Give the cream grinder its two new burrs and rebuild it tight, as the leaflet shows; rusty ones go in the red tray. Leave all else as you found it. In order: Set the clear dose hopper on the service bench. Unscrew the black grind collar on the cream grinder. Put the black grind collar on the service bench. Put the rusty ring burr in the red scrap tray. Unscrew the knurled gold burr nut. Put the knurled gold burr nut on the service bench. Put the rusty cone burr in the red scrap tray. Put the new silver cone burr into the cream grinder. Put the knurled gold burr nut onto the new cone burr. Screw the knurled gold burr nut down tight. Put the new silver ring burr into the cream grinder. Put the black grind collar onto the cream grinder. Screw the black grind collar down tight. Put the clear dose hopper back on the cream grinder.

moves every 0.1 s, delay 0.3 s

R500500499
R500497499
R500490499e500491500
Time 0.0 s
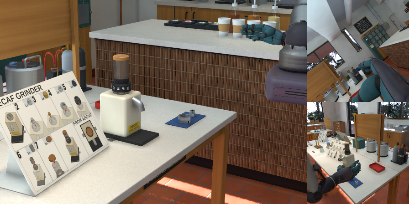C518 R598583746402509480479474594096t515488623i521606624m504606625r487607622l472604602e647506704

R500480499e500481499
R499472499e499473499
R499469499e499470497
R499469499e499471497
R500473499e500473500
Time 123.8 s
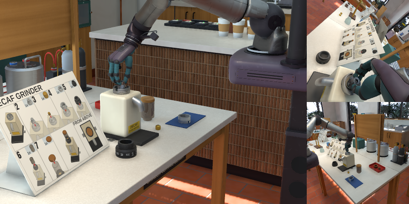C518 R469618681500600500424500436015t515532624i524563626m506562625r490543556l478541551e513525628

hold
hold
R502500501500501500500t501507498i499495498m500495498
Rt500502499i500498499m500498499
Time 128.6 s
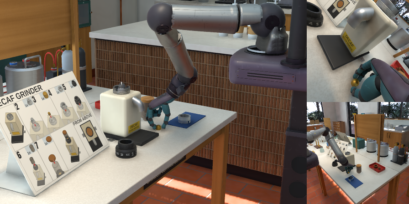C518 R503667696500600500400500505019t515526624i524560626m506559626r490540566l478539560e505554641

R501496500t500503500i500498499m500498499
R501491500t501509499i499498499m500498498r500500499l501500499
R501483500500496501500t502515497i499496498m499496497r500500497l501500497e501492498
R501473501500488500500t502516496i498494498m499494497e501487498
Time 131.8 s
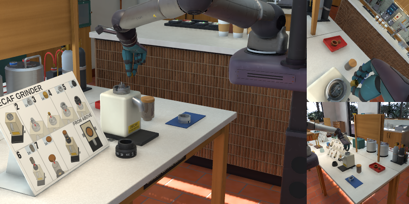C518 R476610684501600499524501597011t515527624i524554626m507553626r490543556l478541551e527532594

R493506496500483501500
hold
hold
hold
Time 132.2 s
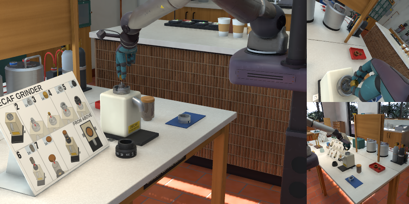C518 R469612681501600500474500597011t515527624i524554626m507553626r490543556l478541551e531521595

R501499500
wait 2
R501499502
R501500503
R501501504
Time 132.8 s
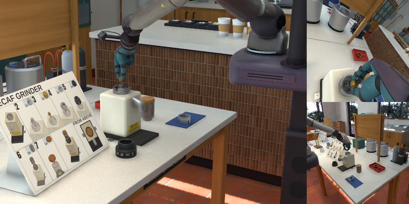C518 R469613681500600500470500596011t515527624i524554626m507553626r490543556l478541551e531519597

R501503504
R502505503
R502506502
R502506501
R501505501t503516496i497490496m499494497
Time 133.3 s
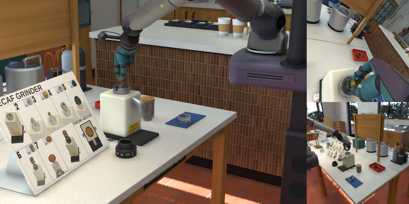C518 R469613682500600500471500596011t515527624i524554626m507553626r490543556l478541551e531519597

hold
hold
Rt503514497i498492497m500495498
Rt503512497i498493497m500496498
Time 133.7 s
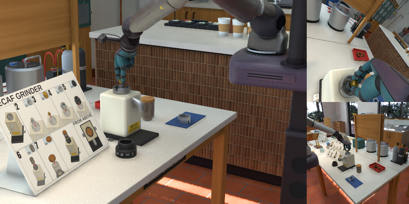C518 R469615682500600500471500596011t515527624i524554626m506553626r490543556l478541551e530520598

hold
Rt502512497
R502500501500505500500
R502500501500512501500
R501500501500527501500
R501500501500544500500t502514496i498492497
R501500501501558500500t502516496m500495498
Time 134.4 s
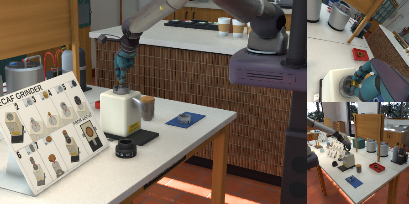C518 R469616682500600500472500596012t515527624i524554626m506553626r490543556l478541551e529521598

R500500501501564500500t503517495i498491497
R500500501501567500500m499494497
R500500501500567500500t506517496m499493497
R499500502500568500500t507516496
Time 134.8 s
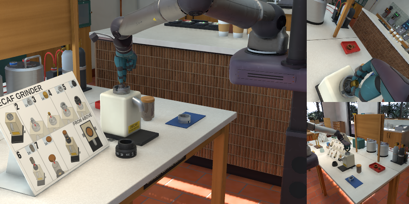C518 R469616682500600499515501599011t513527624i523554625m506553626r490543556l478541551e526535594

R499500502500567501500
R499500503500567501500
R499501504500567501500e479496567
R499501505499568501500t509515496e486482568
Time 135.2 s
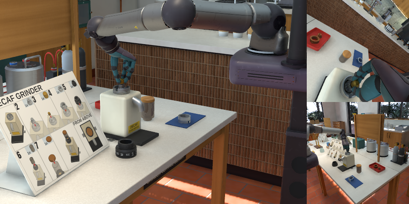C518 R469616681500600500581500559011t512528624i523553626m506554626r490543556l478541551e515545608

R499501505499568501500t505514497i498492497m499490495e493469567
R499500505500568501500e499463560
R499500505500568501500t502512497e504466546
R500500504500568501500
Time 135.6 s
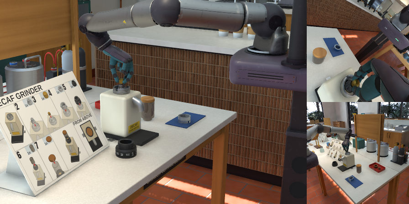C518 R469616681500600501599500485011t512530624i524554626m506556627r490543556l478541551e508545629

R500500504500568502500
R500500505501568501500t502509497i498490496
R500499505501568501500
R501500505501568501500
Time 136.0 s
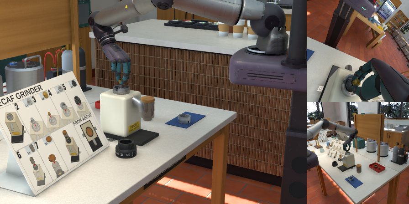C518 R469616681501600500559499419010t512532624i524555626m505558627r490543556l478541551e508533645

R501499505501568502500
R501499505501568501500i497489496m500485494
R501499506501568501500e517473467
R502499506502568501500e518476460
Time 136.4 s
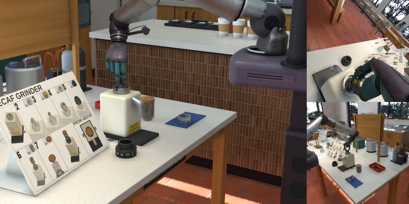C518 R469616681501600500484500401010t513532623i525556626m505558627r490543556l478541551e511524645

R503499506502569500500t498510497m500488494e520479455
R503499506502569500500e523482452
R504499506502569500500e525486451
R504498506502561500500t497512496m500490495e523490457
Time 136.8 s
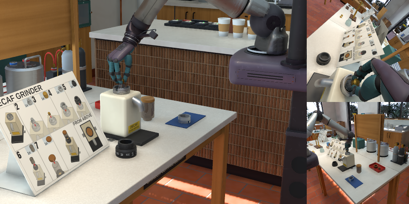C518 R468616680500600499419500442010t515530624i525555626m506555627r490543556l478541551e517514635

R505499505502548500500
R505499505502531501500t498507499i499495499m499495498
R505499505501517500500t501500500i500501500m499500500
R505499504501508500500t501498500i500503500m499502500
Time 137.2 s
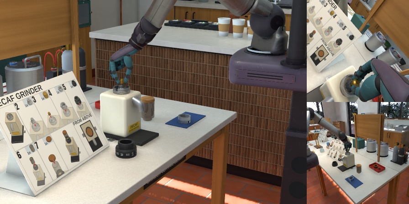C518 R468616681500600499401501516010t515529624i524555626m507555626r490543556l478541551e524509619

Rt501496500i499504500m500504500
Rt500490500i499513499m500515499r500499502l500499501
R502499501t500494500i499513498m500513499r500496503l501497503
Rt500499500i499509498m500508499r500499505l501498505
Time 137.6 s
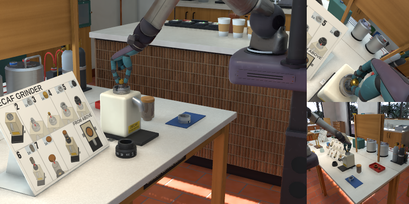C518 R468616682500600499410500543014t515528624i525558627m506555627r490543556l478541551e527507615

Rt500504500i499502499r500499504
R501500500500499500500i500498500r500501505l500500502
R501500498500492500500l500500502
R502500496500481500500r500500503
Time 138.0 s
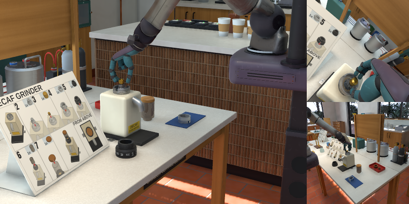C518 R469616682500600500410500544034t515521624i524571625m506569626r490540559l479539554e527507615

R502499497500464500500l500500502e487508516
R502499499500449500500r500500502
R501499500499438500500r500499501l501500502
R501499501499434500500r500499501e476516548
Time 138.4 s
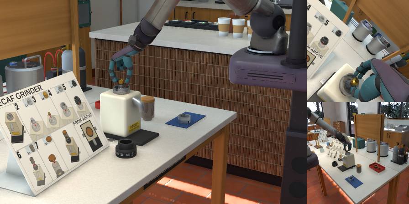C518 R469616681500600500407500536029t515525624i524569625m506569625r490541564l478539557e527507615

R502499501499433500500
R503499501499433500500
R503499501499432499500
R503500501499432499500e481530533
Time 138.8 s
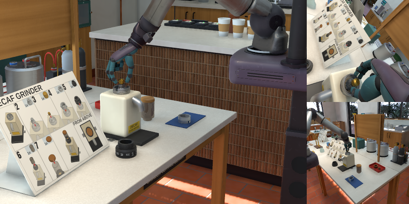C518 R468616681500600501404500471029t515525624i524569625m506569625r490540566l479539559e520511627

R502500501499432499500
R502500501499433499500
R502499501499433499500
R502499501499433499500
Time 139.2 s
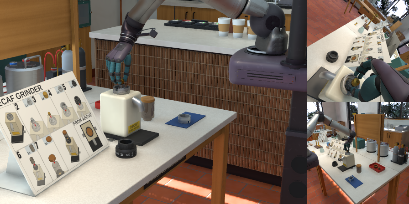C518 R468616681500600501453501412029t515525624i524569625m506569625r490540566l479539559e514519640

R501499501499433499500
R501499500500433499500
R501499500500434499500
R501499500500434499500
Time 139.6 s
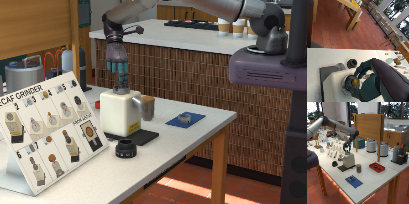C518 R469616681499600501531501405029t515525624i524569625m506569625r490540566l479539559e509529645

R501499500500433499500
R501499500501433499500
R501499500501433500500e513501441
R501499500500433500500e518511430
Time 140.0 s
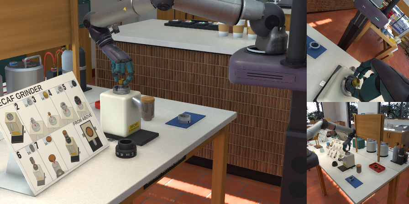C518 R469616681500600500589500455029t515525624i524569625m506569625r490540566l479539559e508535639

R501499501500433500500e525517424
R501498501501433500500e531517425
R501497501502433500500
R501497501502432500500e536494446
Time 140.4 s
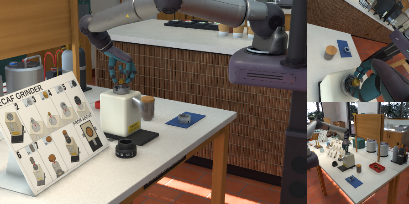C518 R469616681500600499595501532029t515525624i524569625m506569625r490540566l479539559e511536621

R501497501501432501500e534481460
R502498501501435501500
R502497501501447501500
R503498501502462501500t500504500i500496500m500495500
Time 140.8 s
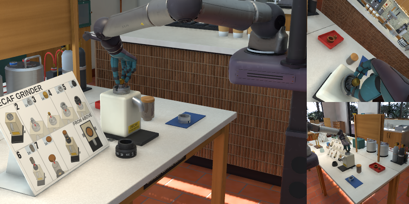C518 R468616681501600499543501590029t515525624i524569625m506569625r490540566l479539559e522538599

R502499501501478501500
R502499500501489501500t500504500m500495500
R502499500500496501500t500504500i500496500m500495500
Rt500504500m500495500
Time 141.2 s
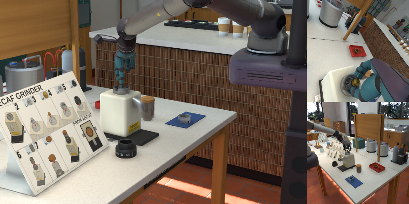C518 R468616681501600500479501598027t515526624i524568625m506568625r490540566l479539559e529525595

Rt500504500i500496500m500495500
Rt500499500i500496500m500494500
Rm500500499
Ri500496500
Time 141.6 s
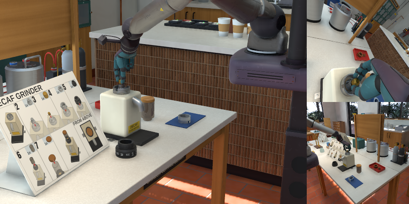C518 R469616681501600500469500595017t515530624i524563625m506561626r490540566l479539559e530521596

Ri499496500m500501499
R501499500500501500500t500505499i499499499m500496499
R501499500500505500500t500509498i499498499m500494499r500500498l500500498
R501499500500512500500t500507499m500495499r500500497l500500497
R501499501500526501500t500507498i499497499r500500497
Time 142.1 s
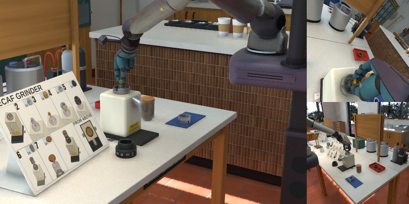C518 R469616681500600500469500595015t515529624i524559626m506560625r490540566l479539559e530521596

R501500501500544501500t501508498i499496499m499494498r500500497l501501497
R501500501500557501500t501509497m499494497r500500497
R501500501500564500500t502511497i499495498m500493497r500500497l501501498
R502499501500567500500t502512497r500500497l500500498
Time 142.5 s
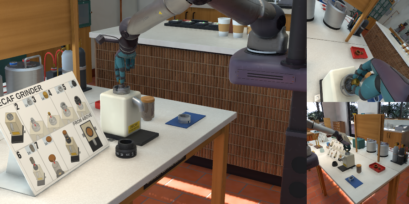C518 R469616681500600500482500598013t515531624i524559625m507559626r490540563l479539557e530527594

R502499501500568500500t502513496i499494498m500492496l500500498
R501499501500567500500i499495498r500501497l500500498
R501499501499567500500l500501498
R502499501499567500500
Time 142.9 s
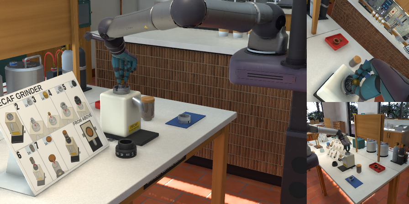C518 R469616681499600500550500586012t515532624i523558625m506558625r490540560l479540554e521543598

R502499501499567501500r499501499l500501499e478492567
R502499501499567501500e485479566
R502499502499567501500e492465567
R501499501499568501500t502513496r500502499l500501500e498463560
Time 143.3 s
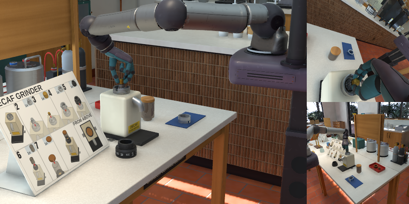C518 R469616681500600501597500525011t515532624i524559625m506559625r491541557l479541552e511547617

R501499501499568501500
R501499501499568501500
R501499501499568502500
R501499501500568502500
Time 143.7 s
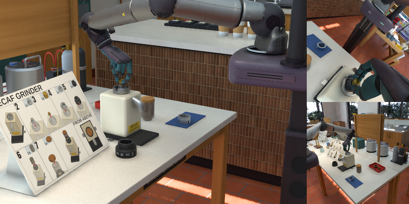C518 R469616681501600501586500449011t514532624i523558624m506558625r490542556l478541551e507538638

R502499501500568502500
R502499501500568501500
R502499501500568501500
R502499501500568501500
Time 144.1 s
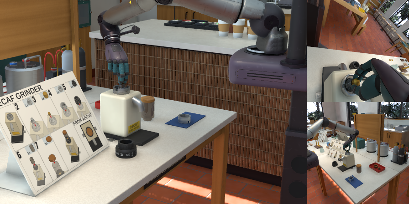C518 R469616680501600501524500403011t515532624i523558624m506558625r490543556l478542551e509529645

R502499501500567501500
R502499501501567501500e519476461
R502499501501568501500
R502499501501568500500e523484450
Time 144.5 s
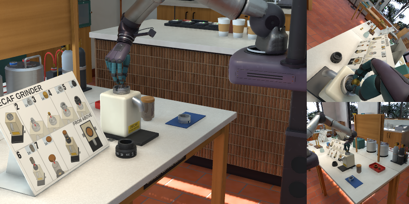C518 R468616680501600500447500415011t515532624i523558624m506558625r490543556l478542551e514519639

R502498501501568500500
R503498501501560501500
R503498501501547501500e519492468
R503499501501531501500t502507498i500498499m500496498
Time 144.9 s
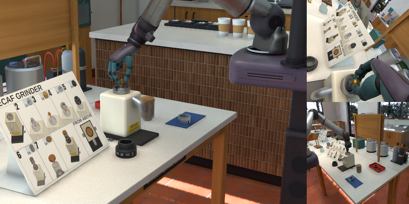C518 R468616680500600500403500478011t515532624i523558624m506558625r490543556l478542551e520511626

R502499501501517500500t500499500i500499500m500499500
R502499501501508500500t500498500i500502500m500502500
Rt500496500i500504500m500504500
Rt500493500i500508500m500509499r500499502l500499501
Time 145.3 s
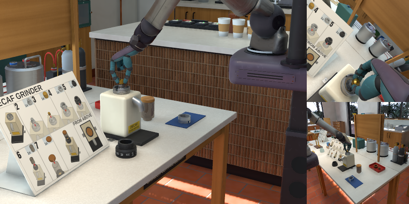C518 R468616681500600499407500536012t515532624i524558624m506558625r490543556l478542551e527509614

Rt500495500i500508500m500509500r500497503l501498505
R502499501m500506500r500498506l500499503
Rr500499504l501498505
R502499501500499500500l500499504
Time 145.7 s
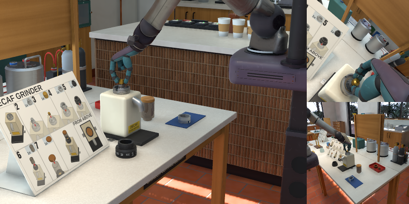C518 R468616681500600500409500542021t515527624i524563625m506563625r490543556l478542551e528508613

R502499501500492500500i500500501r500500502
R502499501500482500500r500500502l500500502
R501500501500464500500t500501500r500500502
R501500500499448500500r500500502l501500501e479511533
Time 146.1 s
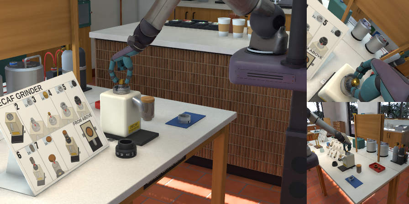C518 R469616681500600500409500542030t515524624i524569625m506569625r490540562l479539557e528508613

R501500501499438500500r500500502
R502499501499434500500r500500502
R502499501499433500500e477519547
R503499500499433500500
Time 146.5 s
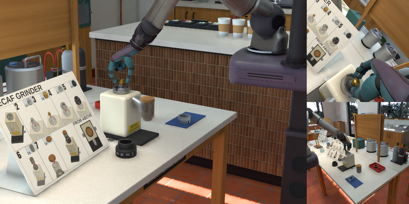C518 R468616681501600501400500509029t515525624i524569626m506569625r490540564l478539559e524510619

R503499500499433499500
R503499501499433499500
R502499502499433499500
R502500501499433499500e485533521
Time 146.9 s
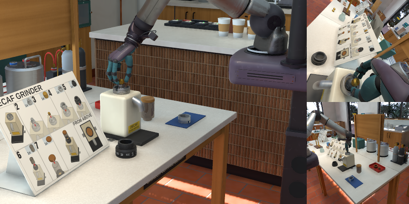C518 R468616681500600501423501436029t515525624i524569626m506569625r490540566l479539560e516515634

R501499501499433499500
R501499501499433499500
R501499501499433499500
R501499501500433499500
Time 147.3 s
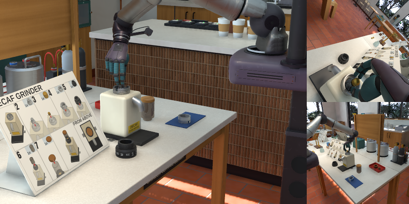C518 R469616681500600501492501400029t515525624i524569626m506569625r490540566l479539560e511524643

R501499500500433499500
R501499500500434499500
R501499499500433499500
R501499500500433499500
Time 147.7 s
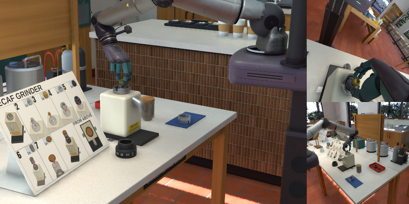C518 R469616681499600500566501425029t515525624i524569626m506569625r490540566l479539560e508534643

R501499500500433500500e513497444
R501499500500433500500e519506432
R501499500501433500500e525516424
R501498500501433500500e531519424
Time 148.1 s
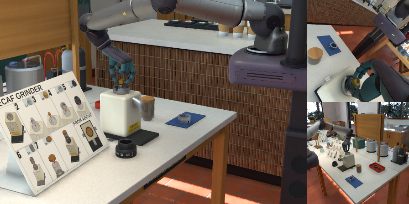C518 R469616681500600500600500494029t515525624i524569626m506569625r490540566l479539560e509536631

R501497500501433500500e535507434
R501497501501433500500
R502497501501433501500
R502498501501435501500
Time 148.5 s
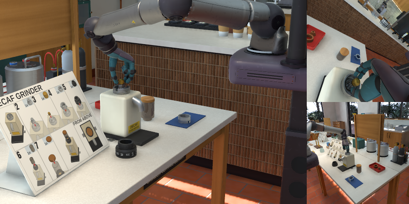C518 R469617680500600499575501566029t515525624i524569626m506569625r490540566l479539560e516539608

R503498500501447501500
R502499500502461502500t500504501i500494500m500496501
R502499500501478502500
R502499500501489501500t500505500i500494500m500495500
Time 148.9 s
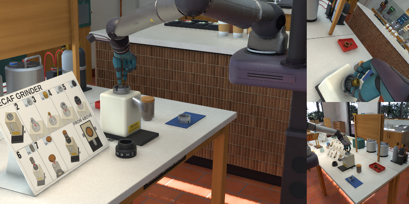C518 R468616681501600498505501600029t515525624i524569626m506569625r490540566l479539560e527531595

Rt500506500i500494500m500494500
Rt500506500i500494500m500494500
Rt500501500i500493500m500494500
Ri499499499m500494499
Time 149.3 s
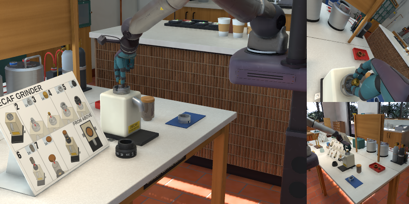C518 R469616681501600500470500596020t515529625i524563626m506565626r490540566l479539560e530520598

Rt501507498i499496498m500498498
Rt501514497i498494498m499496498r500500498l500500498
R502499501500505501500t501517495i499492497m499495497r500500497
R502499501500513501500t501515496r500500497l501500497
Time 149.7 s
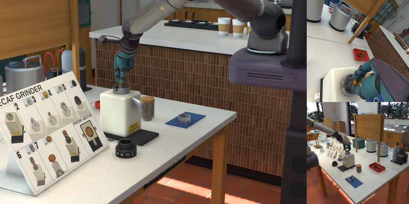C518 R469616681501600501469500595014t515530625i524559626m507560626r490540566l479539560e530519598

R501500502500527500500i498492497m500494497r500500497
R501499502500544500500t502515495r500500497l501501498
R501499501500557500500t503516495i498492498m500494498r500500497l500500498
R502499501500564500500r500500497l500500498
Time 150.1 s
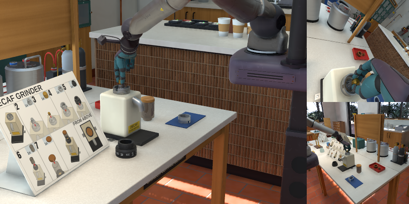C518 R469616680500600500475500597011t514533625i525558625m506559625r490540563l479539557e530522596

R502499502500567500500l500500498
R502499502500568500500m500493497r500501497l500501498
R502500501500568500500
R502499501500568500500
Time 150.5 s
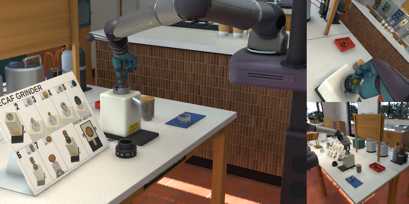C518 R468616680500600500532500595011t514533625i525558626m506560625r490540560l479540555e524538595

R502500501500567500500i498492497r499501499l500501498
R502500501499567500500
R503500501499567500500e485484566
R502500501499568501500r500502499e492470565
